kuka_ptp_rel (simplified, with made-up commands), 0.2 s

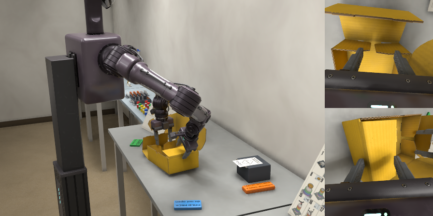R joints 49 53 -86 99 -40 5 124, 400 -92 112, 0 63 -78, 1 78 63, 63. L joints 78 31 -117 97 -56 -17 64, 413 126 88, 5 0 -100, 100 0 5, 65. Torso joints 885. Base. Camera -440 -1642 813, 42 87 -27, 90 -44 -4

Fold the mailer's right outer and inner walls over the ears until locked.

R: GRIP(61.9)
L: GRIP(65.6)
